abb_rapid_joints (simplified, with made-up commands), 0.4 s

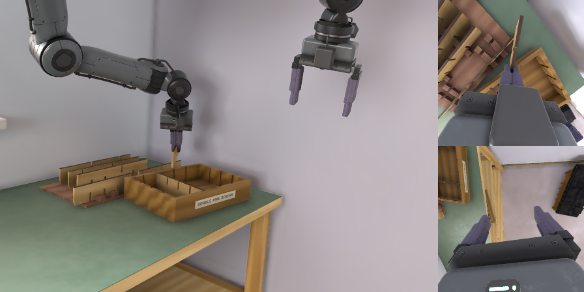R joints 80 22 -88 89 -74 -11 -60, 520 -38 336, 12 19 -97, 56 -82 -9, 94. L joints 7 25 8 72 -25 -69 75, 487 519 119, 17 28 -94, 86 -51 0, 5. Torso joints 756. Base. Camera -81 -644 420, 52 83 -22, 86 -51 8
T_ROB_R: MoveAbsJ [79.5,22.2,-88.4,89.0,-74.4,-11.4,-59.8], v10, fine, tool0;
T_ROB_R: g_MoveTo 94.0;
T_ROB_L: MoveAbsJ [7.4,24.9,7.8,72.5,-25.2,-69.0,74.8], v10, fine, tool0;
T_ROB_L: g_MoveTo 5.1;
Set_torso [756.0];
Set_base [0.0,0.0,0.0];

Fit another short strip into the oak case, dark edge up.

T_ROB_L: MoveAbsJ [22.5,17.2,-8.5,59.1,2.1,-82.7,95.8], v300, fine, tool0;
T_ROB_L: g_MoveTo 0.1;
Set_base [0.0,0.1,0.0];
